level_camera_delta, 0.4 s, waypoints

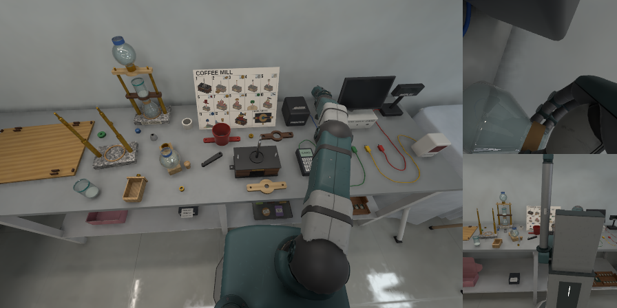R 516 676 851, 79 43 45, -49 0 87, 34, tips 15 22 124, 22 70 125, 4 70 125. Base. Head 4 56. Camera 789, 0 83 56, 100 0 0

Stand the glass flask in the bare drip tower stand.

R415377465499490500485t502528492i499482495m500490497 B500500500
